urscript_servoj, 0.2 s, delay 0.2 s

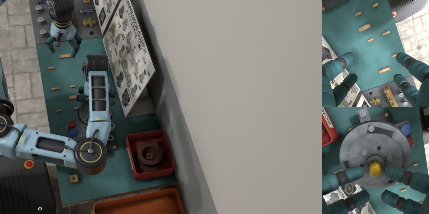R joints 87 38 -79 114 -89 99 101, 408 -98 201, 0 0 -100, -91 42 0, 24, tips 19 -21 110, 19 19 110, -19 15 108, -19 -16 109. L joints 96 49 -78 127 -77 101 -130, 355 136 251, 0 0 -100, -87 49 0, 58, tips 19 37 131, 19 -37 131, -19 -36 132, -19 37 131. Torso joints 694. Base. Camera 136 -960 1553, 30 48 -82, 93 -35 13
servoj([1.5126, 0.6548, -1.3833, 1.9813, -1.5557, 1.7321, 1.7605]) # right
rq_move(200) # right
set_thumb([0.019, -0.021, 0.110]) # right
set_index([0.019, 0.019, 0.110]) # right
set_middle([-0.019, 0.015, 0.108]) # right
set_ring([-0.019, -0.016, 0.109]) # right
servoj([1.6742, 0.8516, -1.3591, 2.2097, -1.3440, 1.7587, -2.2722]) # left
rq_move(123) # left
set_thumb([0.019, 0.037, 0.131]) # left
set_index([0.019, -0.037, 0.131]) # left
set_middle([-0.019, -0.036, 0.132]) # left
set_ring([-0.019, 0.037, 0.131]) # left
set_torso([0.694])
set_base([0.000, 0.000, 0.0000])

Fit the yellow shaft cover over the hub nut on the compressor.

servoj([1.5232, 0.9240, -1.3086, 2.1700, -1.4708, 1.7749, 1.6895]) # right
rq_move(124) # right
set_thumb([0.019, -0.037, 0.119]) # right
set_index([0.019, 0.037, 0.118]) # right
set_middle([-0.019, 0.036, 0.119]) # right
set_ring([-0.019, -0.037, 0.119]) # right
rq_move(122) # left
set_index([0.019, -0.038, 0.131]) # left
set_middle([-0.019, -0.037, 0.132]) # left
set_ring([-0.019, 0.037, 0.132]) # left
set_base([0.000, 0.000, 0.0004])
